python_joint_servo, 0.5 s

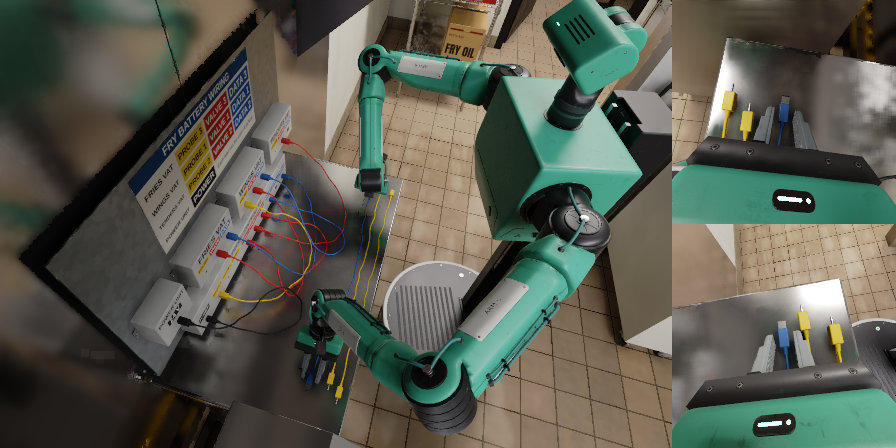R joints 81 33 -125 115 -107 95 14, 387 -266 18, -15 -60 -79, -97 24 0, 28. L joints 82 46 -120 99 49 -83 141, 572 400 20, 18 58 -79, 95 -30 0, 28. Torso joints 639. Base. Camera 558 693 1043, -3 -61 -79, -100 -2 5
right.servo_j([1.421, 0.572, -2.188, 2.011, -1.869, 1.661, 0.246])
right.gripper.move(0.028)
left.servo_j([1.434, 0.805, -2.102, 1.730, 0.861, -1.456, 2.466])
left.gripper.move(0.028)
torso.move(0.639)
base.move(0.000, 0.000, 0.000)

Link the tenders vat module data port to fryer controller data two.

right.servo_j([1.412, 0.567, -2.191, 2.002, -1.880, 1.655, 0.249])
left.servo_j([1.425, 0.802, -2.101, 1.722, 0.856, -1.450, 2.469])
